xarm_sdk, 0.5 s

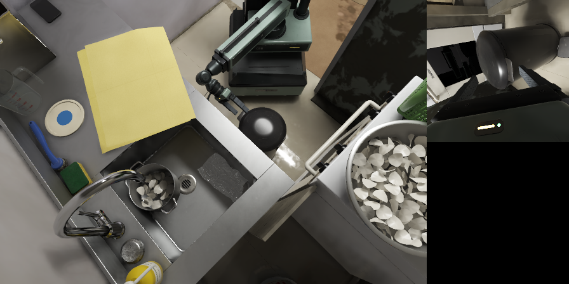R 553 -174 401, 46 72 -52, -28 -44 -85, 110. Camera 1112 -203 1643, -30 -8 -95, -3 100 -8
arm.set_servo_cartesian([553.0, -173.8, 400.9, -121.4, -0.3, -32.4])
arm.set_gripper_position(850)

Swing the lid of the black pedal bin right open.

arm.set_servo_cartesian([553.5, -173.0, 389.8, -120.9, -0.3, -32.5])
